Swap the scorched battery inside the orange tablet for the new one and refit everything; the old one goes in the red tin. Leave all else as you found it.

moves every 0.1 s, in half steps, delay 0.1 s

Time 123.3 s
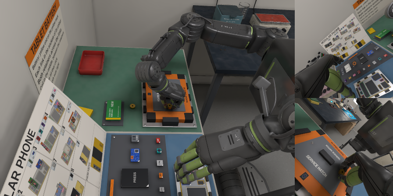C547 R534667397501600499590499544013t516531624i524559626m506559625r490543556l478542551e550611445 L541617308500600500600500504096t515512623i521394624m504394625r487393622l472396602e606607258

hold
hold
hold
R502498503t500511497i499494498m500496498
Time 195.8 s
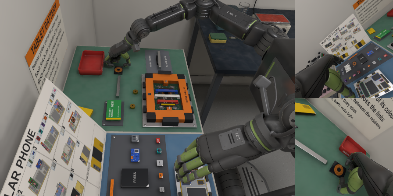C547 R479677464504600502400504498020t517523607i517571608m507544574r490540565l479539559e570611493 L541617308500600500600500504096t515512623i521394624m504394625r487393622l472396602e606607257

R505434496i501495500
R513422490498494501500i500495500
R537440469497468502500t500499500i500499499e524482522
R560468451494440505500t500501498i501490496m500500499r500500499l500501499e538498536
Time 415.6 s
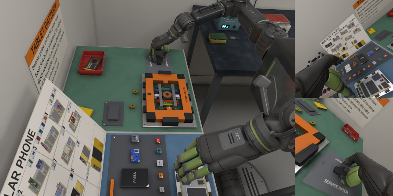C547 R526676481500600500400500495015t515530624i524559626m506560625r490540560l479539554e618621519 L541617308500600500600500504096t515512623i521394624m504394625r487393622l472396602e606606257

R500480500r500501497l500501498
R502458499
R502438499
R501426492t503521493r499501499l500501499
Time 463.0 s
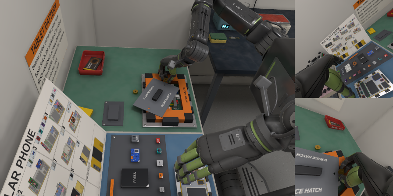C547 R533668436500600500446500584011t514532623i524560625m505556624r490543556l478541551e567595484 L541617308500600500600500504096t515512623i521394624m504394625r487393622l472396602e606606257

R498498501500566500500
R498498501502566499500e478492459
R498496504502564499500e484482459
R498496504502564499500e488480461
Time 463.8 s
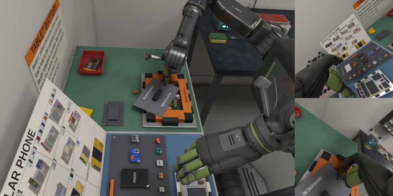C547 R533668436499600500514500599011t513532623i524560625m505557624r490543556l478541551e561591472 L541617308500600500600500504096t515512623i521394624m504394625r487393622l472396602e606606257

hold
R501498502500500500500
hold
hold
R500498503
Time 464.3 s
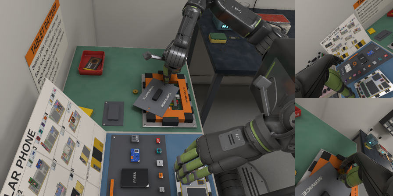C547 R533668436499600500514500599011t514533623i524560625m505556624r490543556l478541551e561591472 L540617308500600500600500504096t515512623i521394624m504394625r487393622l472396602e606606257

R501498502500500500500
Rt509525490i496484494
hold
hold
R498498504t505518494i498488496m500496499
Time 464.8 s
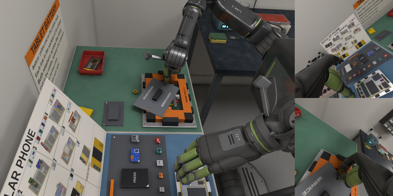C547 R533668435498600500514500599011t516533623i523561625m505556624r490543556l478541551e561591472 L541617308500600500600500504096t515512623i521394624m504394625r487393622l472396602e606606257

R496496505500496497500t500505499i500496499m500499500
R496496505500484497500t499499500i501501500m500502500
R498498504500468497500t499497500i500503500m500504500
R498498504500440500500t500496500i500505500m500505500
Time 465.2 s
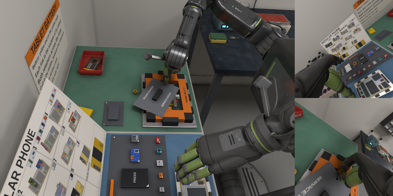C547 R533668436499600500506500600015t514530624i524562625m505558625r490543556l478541551e562591473 L541617308500600500600500504096t515512623i521394624m504394625r487393622l472396602e606606257

R500498503500418500500i500503500e524488534
R504498502500408500500
R504498502500408500500e537494555
R501498502500408500500i500501500m500502500r500499502l500499501
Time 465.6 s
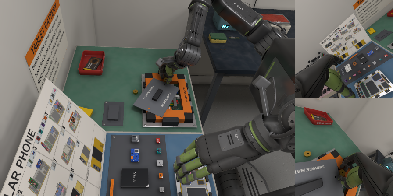C547 R532668436500600500447500585022t514527624i524565625m505562625r490543556l478541551e569589482 L540617308500600500600500504096t515512623i521394624m504394625r487393622l472396602e606606257

R501498502500406500500m501503500r500497503l500499503e552528581
R501500502500406500500m501504500r500498506
R501498502498408501500r500499504l501499506e570556587
R501498502498408501500r500500503l501500504
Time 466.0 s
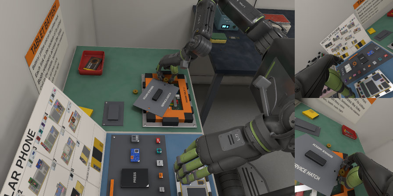C547 R532668436500600500404500530024t515527624i524566625m506565625r490540560l478540554e582597500 L540617308500600500600500504096t515512623i521394624m504394625r487393622l472396602e606606257

R502498503500410500500r500500502
R501496502500414500500r500500502l500500502
R500498500498420501500r500500502
R500498500498444501500m501500500r500500502
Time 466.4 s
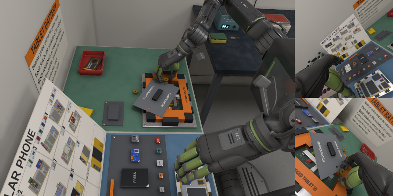C547 R532668436500600501407501464025t514527624i524566625m506566625r490540563l478540558e594604510 L541617308500600500600500504096t515512623i521394624m504394625r487393622l472396602e606606257

R498498501498476501500i500501500r500500502
Rl501499501
R501498502500500500500m500501501
R503498500
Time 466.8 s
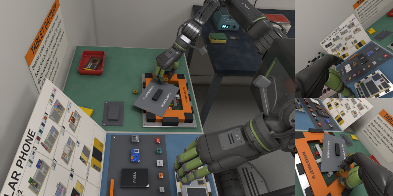C547 R532668436500600500415500448025t514527624i524567625m507567625r490540566l479539559e596605511 L540617308500600500600500504096t515512623i521394624m504394625r487393622l472396602e606606257

Ri500499500m500500501
Rt501504500i500495500m500495500
Rm500494500
Ri500495500m500494499
R502500499500502500500t500498500i500495500m500494500e498508501
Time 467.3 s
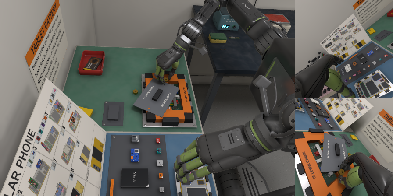C547 R532668436500600500415500448019t515529624i524563625m507562626r490540566l479539560e596605511 L540617308500600500600500504096t515512623i521394624m504394625r487393622l472396602e606606257

Ri500495500m500495500e498510501
Ri500497500m499500500
R503498500500512500500t501511497i499495498m499496497r500500499l500500499
R504498502500528500500t502522494i498491496m499491495r500500497l500500497
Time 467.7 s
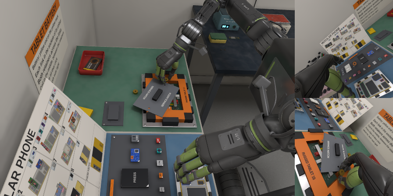C547 R532668436500600500414500450018t515527624i524559626m506560626r490540566l479539560e595606511 L540617308500600500600500504096t515512623i521394624m504394625r487393622l472396602e606606257

R504498502500544500500t503524492i498489495m500489494l501500497
R501498502500556500500t502517495i498491496m500491496r500500497
R500498500500562500500r500500497l501501497
R501498502500566500500i497491497e451476462
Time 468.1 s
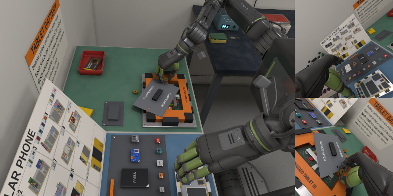C547 R532668436500600500401500483012t514531623i525559625m506559624r490540562l479539556e589605508 L541617308500600500600500504096t515512623i521394624m504394625r487393622l472396602e606606257

R501498502500566500500r500500497
R501498502500564500500r500501497l500500498
R501498502500564500500
R501498502502564499500e447478445
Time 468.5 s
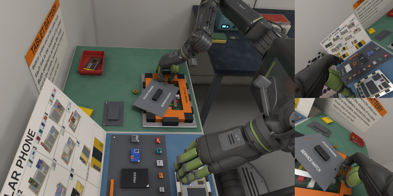C547 R532668436499600500405500532013t514531624i524559625m506558624r490540559l479540553e578600498 L540617308500600500600500504096t515512623i521394624m504394625r487393622l472396602e606606257

R501498502502564499500t503517495r500501498l500501498
R501498502500564500500e458482446
R502498503500564500500t504518494
R502498503500564500500t504521493i498489496m500490496r500501499l500501499e467494455
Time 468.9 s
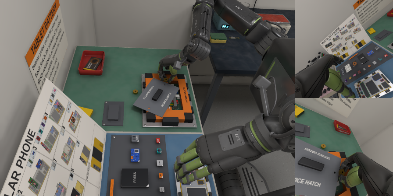C547 R532668436500600500431500572013t514531624i524559625m506558624r490541557l478541551e568597487 L540617308500600500600500504096t515512623i521394624m504394625r487393622l472396602e606606257

R503498500500564500500t504524491i498488495m499489495
R503498500500564500500t504521493i498489496m499491496r499501499e475496461
R502498503500564500500t504518494i498491496m499492496r499501499e483476455
R502498503500564500500t504516495i498491497e488474461
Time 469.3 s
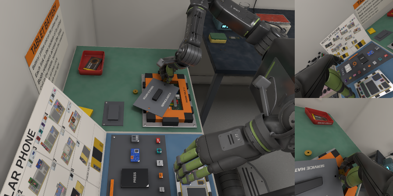C547 R533668436500600500474500596012t514531624i524558625m505558624r490542556l478542551e563594477 L540617308500600500600500504096t515512623i521394624m504394625r487393622l472396602e606606257

R503498500500556500500t504518494e489484466
R501498502500544500500t503517494m501494497e493484475
R502498503500528500500
R502498503500512500500e499492493
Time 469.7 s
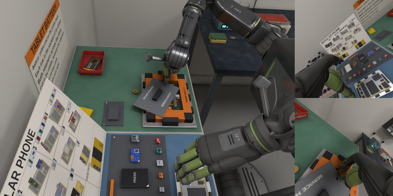C547 R533668436500600500512500599012t514531624i525559625m506558625r489543556l478542551e561592472 L540617308500600500600500504096t515512623i521394624m504394625r487393622l472396602e606606257

Rm500493497
hold
Rt503516495
Rt502508498i499496499m500497499
Rt500499500i500501500m500501500
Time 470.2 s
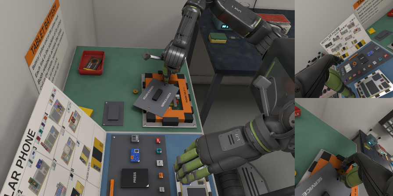C547 R533668436500600500515500599013t514531624i525559625m506559625r489543556l478542551e561591471 L540617308500600500600500504096t515512623i521394624m504394625r487393622l472396602e606606257

Rt500498500i500502500m500502500
R501498502t500496500i500504500m500504500
Ri500504500m500504500
hold
R501498502t501500500i500504500m500504500r500499502l500499501
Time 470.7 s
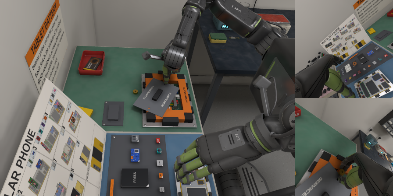C547 R533668436500600500515500599021t514527624i525563625m506563625r489543556l478542551e561591471 L540617308500600500600500504096t515512623i521394624m504394625r487393622l472396602e606606257

Ri499503500r500498506l501498505
R501498502498490501500r500499504l500499504
R501498502498476501500r500499507l500500505
R502498503500452500500t500500501l501499504
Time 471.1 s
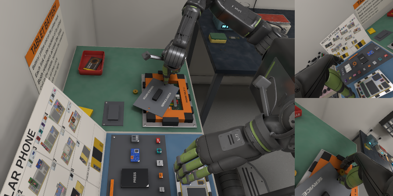C547 R532668436500600500509500600024t515527624i524567625m506566625r490541560l478540555e562590472 L540617308500600500600500504096t515512623i521394624m504394625r487393622l472396602e606606257

R502498503500426500500r500499505l501499504
R501498502500412500500e528488539
R501498502498408501500
R501498502498406501500e543498563
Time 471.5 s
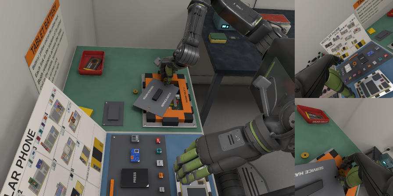C547 R532668436500600500454500589025t515527625i524567625m506566625r490540566l478539559e568589481 L540617308500600500600500504096t515512623i521394624m504394625r487393622l472396602e606606257

R501500502500408500500e548518574
R501500502500408500500
R501498502498408501500e567554590
R501496502498406501500
